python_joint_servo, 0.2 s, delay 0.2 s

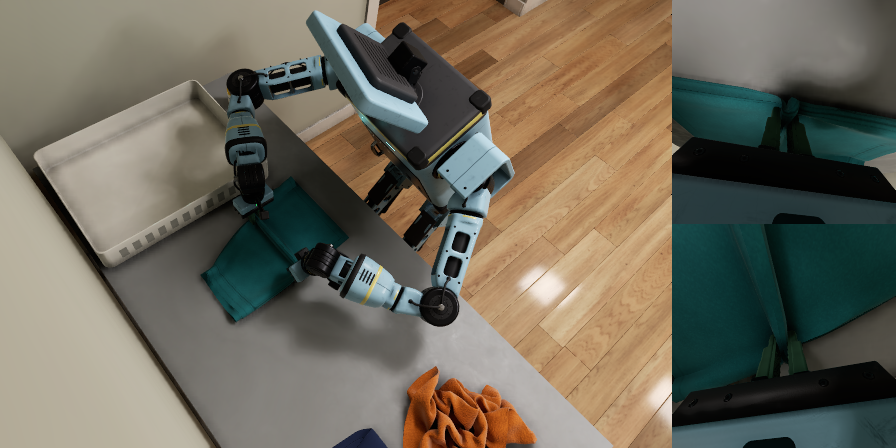R joints 105 32 -88 99 77 -87 -27, 505 -132 18, 1 0 -100, 100 8 1, 11. L joints 84 37 -66 105 -103 73 -26, 489 81 20, 4 -47 -88, 100 8 1, 10. Torso joints 387. Base. Camera 876 661 1367, -35 -40 -84, -81 58 6
right.servo_j([1.827, 0.559, -1.531, 1.727, 1.348, -1.510, -0.477])
right.gripper.move(0.011)
left.servo_j([1.471, 0.650, -1.149, 1.840, -1.805, 1.271, -0.453])
left.gripper.move(0.010)
torso.move(0.387)
base.move(0.000, 0.000, 0.000)

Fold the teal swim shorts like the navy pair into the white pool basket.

right.servo_j([1.827, 0.558, -1.531, 1.723, 1.355, -1.514, -0.480])
right.gripper.move(0.006)
left.servo_j([1.473, 0.649, -1.153, 1.842, -1.811, 1.277, -0.449])
left.gripper.move(0.005)
